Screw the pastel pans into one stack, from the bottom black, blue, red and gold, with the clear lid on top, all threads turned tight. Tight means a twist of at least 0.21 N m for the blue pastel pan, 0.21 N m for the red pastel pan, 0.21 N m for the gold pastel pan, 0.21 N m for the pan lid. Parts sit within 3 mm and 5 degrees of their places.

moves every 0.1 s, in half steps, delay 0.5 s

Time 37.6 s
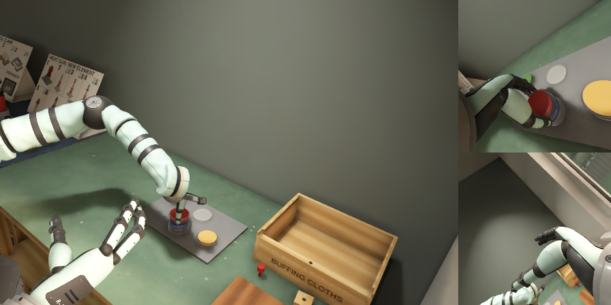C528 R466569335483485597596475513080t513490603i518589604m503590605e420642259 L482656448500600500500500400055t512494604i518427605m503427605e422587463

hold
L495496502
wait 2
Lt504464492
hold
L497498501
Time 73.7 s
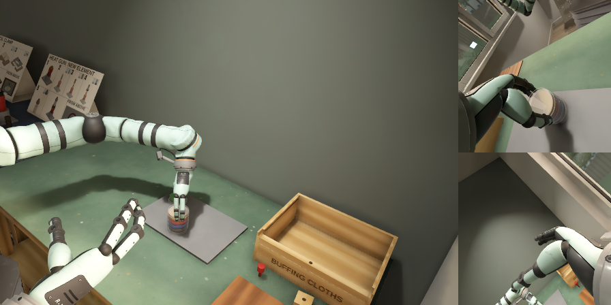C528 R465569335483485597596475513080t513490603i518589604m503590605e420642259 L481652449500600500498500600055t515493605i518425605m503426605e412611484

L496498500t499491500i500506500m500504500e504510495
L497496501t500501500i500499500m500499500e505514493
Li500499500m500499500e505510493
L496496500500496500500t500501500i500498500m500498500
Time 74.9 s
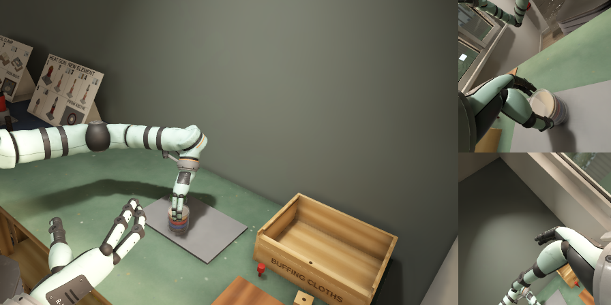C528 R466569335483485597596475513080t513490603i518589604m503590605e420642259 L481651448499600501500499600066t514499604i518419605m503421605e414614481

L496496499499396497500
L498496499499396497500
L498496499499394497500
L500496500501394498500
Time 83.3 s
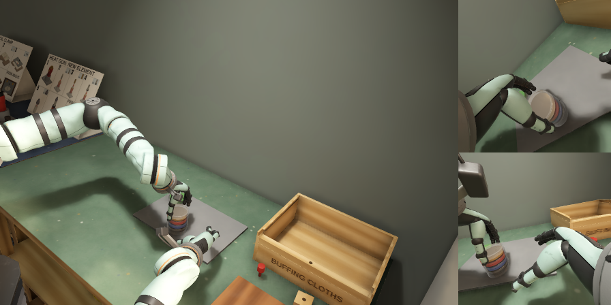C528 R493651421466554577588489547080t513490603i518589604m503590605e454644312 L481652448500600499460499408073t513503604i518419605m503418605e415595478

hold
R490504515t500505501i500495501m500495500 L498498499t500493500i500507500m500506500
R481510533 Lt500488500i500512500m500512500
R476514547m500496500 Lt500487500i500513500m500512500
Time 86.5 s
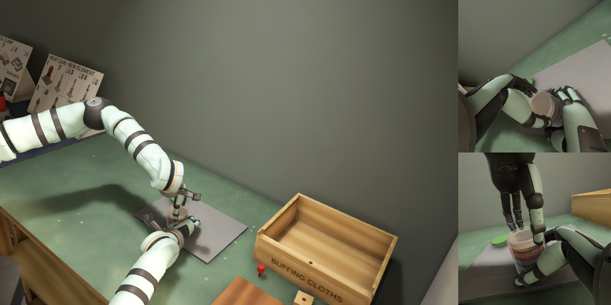C528 R480665448466554577588489547069t513498605i518580606m503581605e448651334 L481652448500600500490500401055t513494605i518428605m503427605e420590468

Rt502533494i499480498m500491498
hold
Rt502532494i500478498m500489499
Rt501532494
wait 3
L498506499500524500500
L498506499500548500500
L497506501500562500500
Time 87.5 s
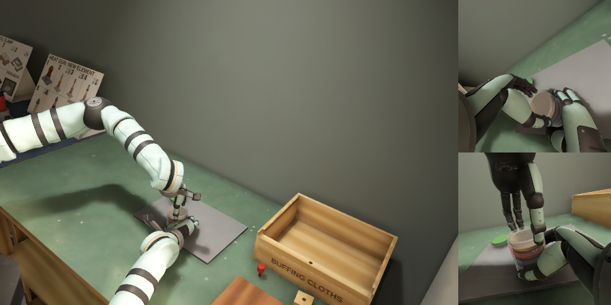C528 R480665448466554577588489547055t513506605i518574605m503573605e448651334 L481652448500600500490500401055t513494605i518428605m503427605e420590468

L498508499499568502500
L498508499499570502500t498464492m502511498
L498508499498572499500
L498506499498574499500t495464492
L498508499499572502500
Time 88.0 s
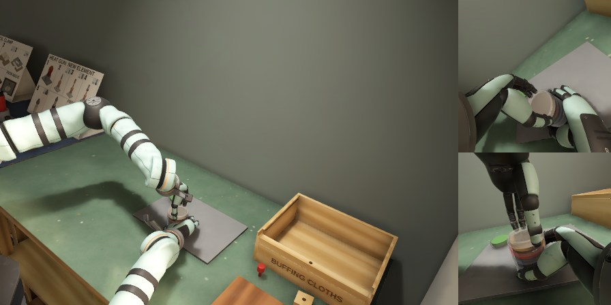C528 R481665448466554577588489546055t513506605i518574605m503573605e448651334 L481652448500600500467500406054t516494605i517427605m502427605e418592472

L498508499499566502500
L498508499500560500500t493464491
L498508499500554500500
L498506499500546500500t490464491
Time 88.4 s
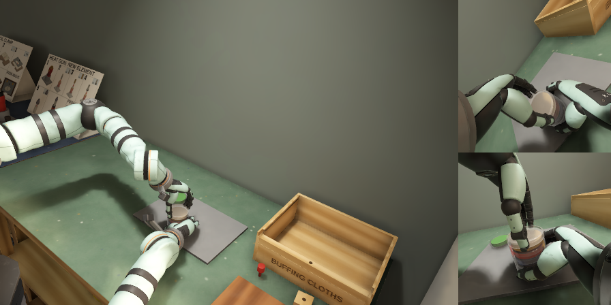C528 R481665448467554577588489546055t514506605i518574605m503573605e448651334 L481652448500600500424500435054t518494605i517428605m502428605e410598484

Rt498532493m501490498 L497504501500528500500
Lt487466491m503512498
hold
L499506504501504498500
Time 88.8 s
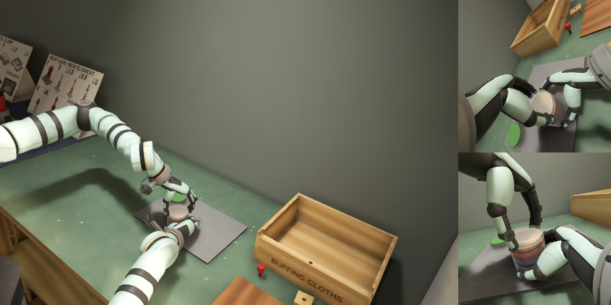C528 R481665448467554578588489545055t514506605i517574605m503573605e448651334 L481652448500600500403500476053t520494605i517428605m502428605e403603492

Lt487466491
hold
R498498499500500500500t496531494m501489499 Lt487466491i500519497
hold
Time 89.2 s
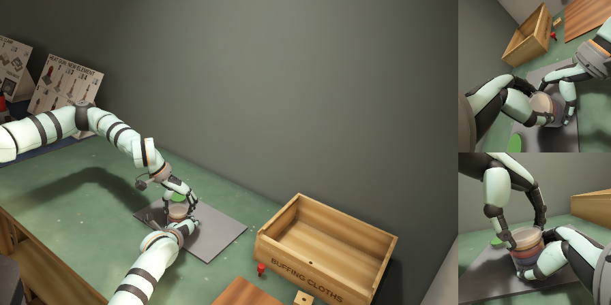C528 R481665448467554578588489545055t515506605i517574605m504573605e448651334 L481652448499600500400499491051t519492604i517430605m503427605e400605494

hold
hold
R499500497498496499500t497527496i500480499m500490499 L500504504t494471494i500516498m501510499
Rt498511499i500492500m500496500 L500502504t495488499i500507500m500504500
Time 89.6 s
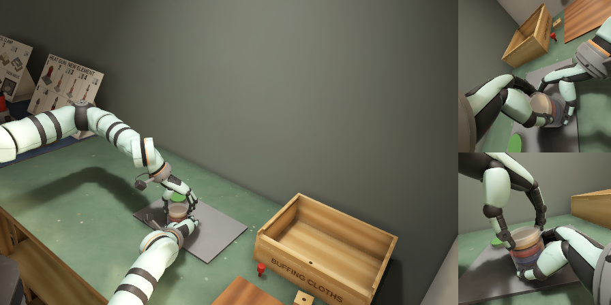C528 R481665448467554578588489545055t515507605i518575605m504574605e448651335 L480652448500600500400500492051t517492604i517431605m505428605e400605494

R498500495498496499500t500499500i500501500m500501500 L499500504t500501500i500499500m500499500
Ri500501500m500501500 L499500504500502500500t499501500i500499500
R497498497t499499500i500501500m500502500 L497498501500498500500t498501500i500499500m500498500
Rt499499500i500501500m500502500 L498496499501494498500t498501500i500499500m500498500
Rt499496499i500504500m500504500 L496490499501482498500t498504500i500496500m500496500
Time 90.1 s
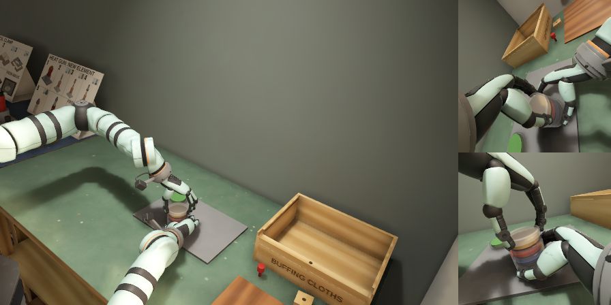C528 R481665448467554578589489545055t515506605i518575605m504574605e448651335 L481652448500600500400500492051t516492604i517431605m505427605e400605494

R497494497t498489499i500510499m500509500 L496482499500472500500t497510500i500490500m499491500
R500488487498500499500t498486499m499512500 L499464497495480496500t497513499i500484499m499487500
R507480475496500499500i500506499 L496446500491492490500t498512498i500488499
R512468462494500498500i500503500 L479428516485498484500t499506499i500493499
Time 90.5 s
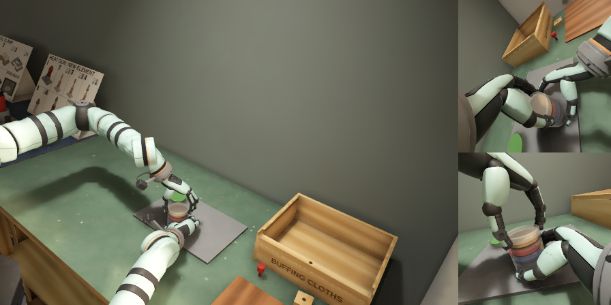C528 R481665448466554577588489546060t516504605i518578605m504576605e449651334 L481652448500600500400500490056t517495604i518429605m505425605e400604494

R516458451491500496500 L464420533479500482500
R519452443489498496500 L448430549477498481500
R523450438489498496500 L439446560480498480500
R526448435489500496500 L442458557483500483500
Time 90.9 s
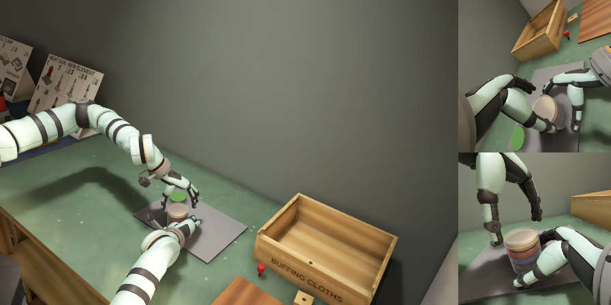C528 R481664446467555576588489546080t513491604i518587604m504587605e449650333 L481646448502600497403502476080t514507604i518414605m504414605e401602494

R526448437489500496500 L453468546486500486500
R521456444491498496500 L464476533488500491500
R518464453493498497500 L476482523491500495500
R513472466494500498500 L488490510
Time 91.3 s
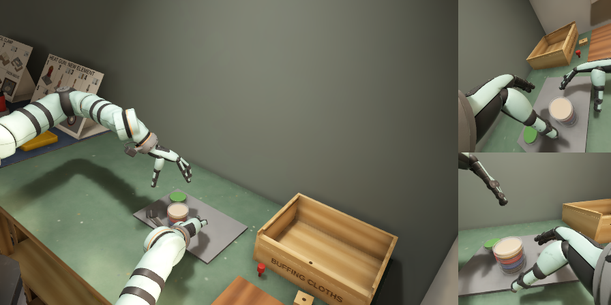C528 R486655435468562572587490547080t513489603i518588605m503590605e454644325 L472631457517597483404512473081t513511603i518412605m504411605e385597502

R508482478496500499500
R503490486
R500494494
hold
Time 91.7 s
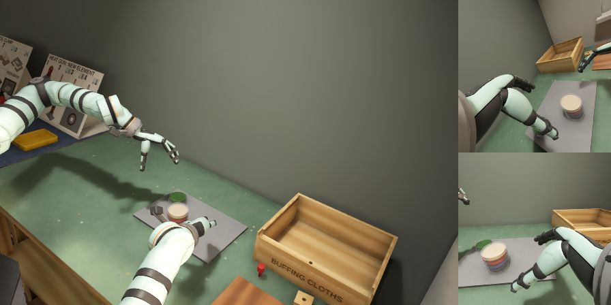C528 R492645422470568567587491548080t513489603i518587605m503590605e458634314 L463625466527593473406519471081t513511603i518412605m504411605e365593506

hold
hold
hold
L500496496
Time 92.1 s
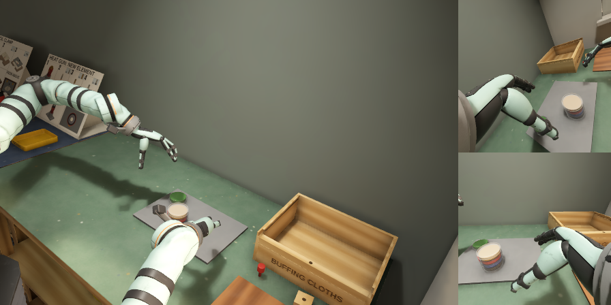C528 R494643418471570566587491549080t513489603i518587605m503590605e459630310 L463624467527592472406519471081t513511603i518412605m504411605e362592507

hold
hold
L499498497
hold
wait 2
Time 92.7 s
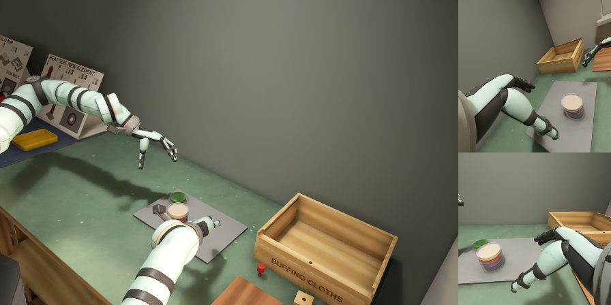C528 R494642418471570565587491549080t513489603i518587605m503590605e459630310 L463624467527592472406519471081t513511603i518412605m504411605e362592507

hold
hold
hold
hold
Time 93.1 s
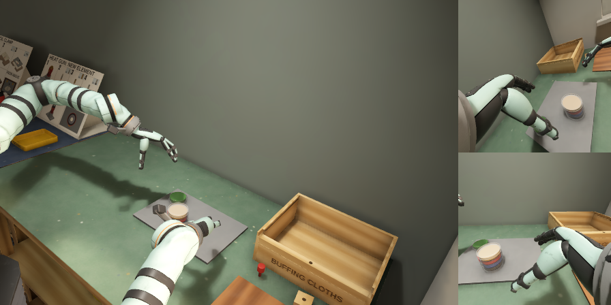C528 R494642418471570565587491549080t513489603i518587605m503590605e459630310 L463624467527592472406519471081t513511603i518412605m504411605e362593507

hold
hold
hold
hold
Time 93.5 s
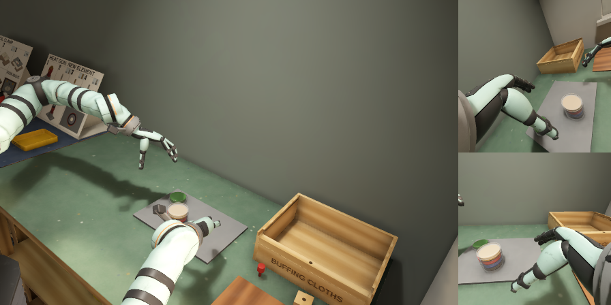C528 R494642418471570565587491549080t513489603i518587605m503590605e459630310 L463624467527592472406519471081t513511603i518412605m504411605e362593507

done
